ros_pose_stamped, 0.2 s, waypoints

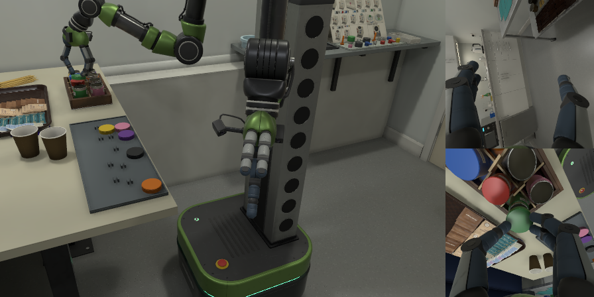R 510 -355 876, 9 15 -98, -80 60 1, 29, tips 0 -23 145, 12 24 147, -12 23 147. L 323 599 952, 48 75 -45, -25 -38 -89, 126, tips 0 75 145, 12 -74 147, -12 -74 147. Base. Camera 573 1020 1306, -36 -79 -50, -91 41 3
right_pose: {position: {x: 0.5099, y: -0.3554, z: 0.8760}, orientation: {x: -0.443, y: 0.892, z: 0.045, w: 0.075}}
right_gripper: {position: 0.0295}
right_thumb: {thumb_x: 0.0000, thumb_y: -0.0228, thumb_z: 0.1446}
right_index: {index_x: 0.0115, index_y: 0.0241, index_z: 0.1469}
right_middle: {middle_x: -0.0115, middle_y: 0.0233, middle_z: 0.1467}
left_pose: {position: {x: 0.3227, y: 0.5990, z: 0.9523}, orientation: {x: -0.818, y: 0.241, z: -0.147, w: 0.501}}
left_gripper: {position: 0.1261}
left_thumb: {thumb_x: 0.0000, thumb_y: 0.0752, thumb_z: 0.1454}
left_index: {index_x: 0.0115, index_y: -0.0741, index_z: 0.1465}
left_middle: {middle_x: -0.0115, middle_y: -0.0741, middle_z: 0.1465}
base: {forward: 0.0000, left: 0.0000, turn_left: 0.000}

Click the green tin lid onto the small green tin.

right_pose: {position: {x: 0.5098, y: -0.3556, z: 0.8719}, orientation: {x: -0.443, y: 0.892, z: 0.044, w: 0.075}}
right_gripper: {position: 0.0148}
right_thumb: {thumb_x: 0.0000, thumb_y: 0.0019, thumb_z: 0.1346}
right_index: {index_x: 0.0115, index_y: 0.0030, index_z: 0.1397}
right_middle: {middle_x: -0.0115, middle_y: 0.0032, middle_z: 0.1395}
base: {forward: 0.0000, left: -0.0002, turn_left: 0.000}
